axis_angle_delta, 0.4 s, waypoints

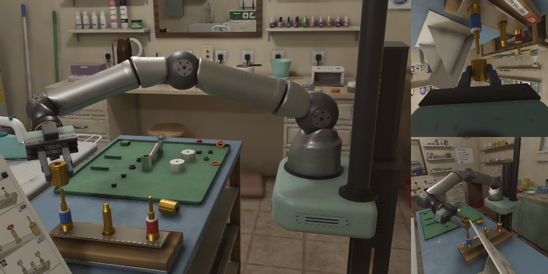R 569 426 180, -58 70 -42, -77 -63 0, 35. Base. Camera 48 1176 538, 24 -92 -32, -97 -24 -3

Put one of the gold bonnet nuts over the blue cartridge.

position: 0.0 0.0 -4.6; gripper: 2.6
base: 0.0 0.0 0.0
